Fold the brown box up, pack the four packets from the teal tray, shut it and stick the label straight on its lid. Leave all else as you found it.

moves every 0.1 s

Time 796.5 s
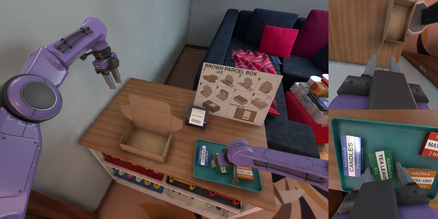C548 R568680321499598520600500505070e628588265 L446606381514599491468496405038e432553302 E498548

hold
hold
R500499500500500500470
hold
R500500500
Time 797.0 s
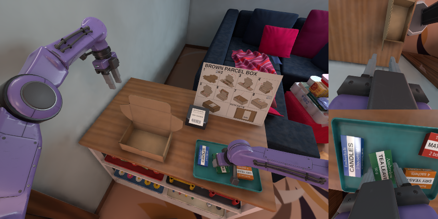C548 R568680322499598520600500505054e628588265 L446606381514599491468496405038e432553302 E498548

hold
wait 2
R500491499
R499479500
R496457501
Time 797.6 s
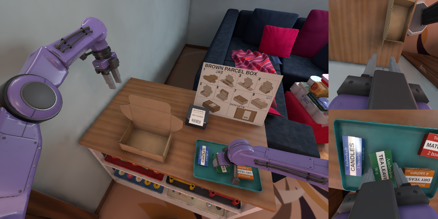C548 R568677321499598520600500505054e629587264 L446606381514599491468496405038e432553301 E498548

R489441503
R472439506500502500500
R452451510500504500500
R435471514500507500500e471509557
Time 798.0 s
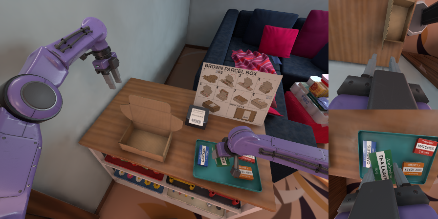C548 R560658323499598521600500503054e628583267 L446606381514599491468496405038e432553302 E498548

R426487517500509500500e459514567
R422496518500510500500e447515569
R421499519500510500500e439512565
R422498521500509500500e433508558
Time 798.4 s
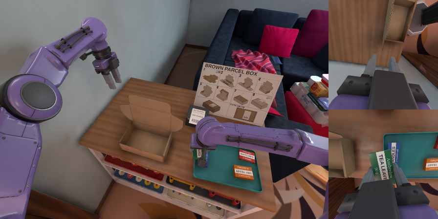C548 R538655328502598520600500493054e611587290 L446606381514599491468496405038e432552301 E498548

R423499524501509500500e430506549
R424499527501509501500e426503541
R425500529501510501500e425503532
R426499531501510501500e423503524
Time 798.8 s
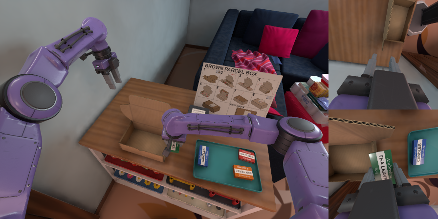C548 R508655338505598519598499481054e585589306 L446606381514599491468496405038e432553302 E498548

R426499531501510501500e420503516
R426499531501508501500e418503508
R427502531501507501500e414504499
R433513529e417509489
